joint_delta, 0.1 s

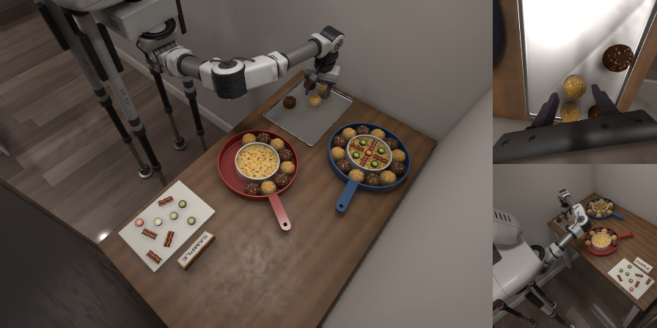R joints 9 106 -93 89 -75 87 147, 694 327 61, 1 0 -100, -93 -37 -1, 62. Torso joints 574. Camera 1032 -456 830, -36 40 -84, 75 66 0

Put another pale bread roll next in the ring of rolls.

R500488487507487485504500
